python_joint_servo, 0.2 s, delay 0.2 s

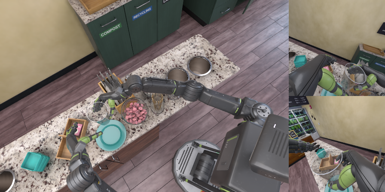R joints 90 -2 -49 40 71 -55 50, 695 111 258, -2 79 -61, 100 2 0, 67, tips 15 6 125, 21 90 126, 4 86 125, -12 84 122, -27 85 109. L joints 98 34 -53 54 -94 71 -136, 677 212 337, 13 -73 -67, -99 -17 -1, 96, tips 15 12 123, 21 -106 124, 4 -106 125, -13 -107 122, -28 -104 102. Torso joints 400. Camera 346 217 1019, 25 -33 -91, -88 -47 -7
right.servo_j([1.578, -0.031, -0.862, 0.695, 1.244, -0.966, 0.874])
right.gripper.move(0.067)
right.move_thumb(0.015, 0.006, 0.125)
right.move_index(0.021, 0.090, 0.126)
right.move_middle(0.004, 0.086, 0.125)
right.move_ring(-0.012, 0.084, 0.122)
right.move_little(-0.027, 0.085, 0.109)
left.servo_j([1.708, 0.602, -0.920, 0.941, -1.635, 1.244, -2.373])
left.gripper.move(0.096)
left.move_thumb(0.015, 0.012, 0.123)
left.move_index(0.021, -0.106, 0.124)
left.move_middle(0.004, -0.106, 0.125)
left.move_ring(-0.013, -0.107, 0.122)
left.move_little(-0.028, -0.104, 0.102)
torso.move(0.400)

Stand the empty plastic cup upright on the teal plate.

right.servo_j([1.576, -0.025, -0.863, 0.710, 1.239, -0.971, 0.883])
right.gripper.move(0.053)
right.move_thumb(0.014, 0.016, 0.125)
right.move_index(0.021, 0.084, 0.126)
right.move_middle(0.004, 0.082, 0.124)
right.move_little(-0.028, 0.085, 0.109)
left.servo_j([1.710, 0.604, -0.920, 0.948, -1.636, 1.246, -2.366])
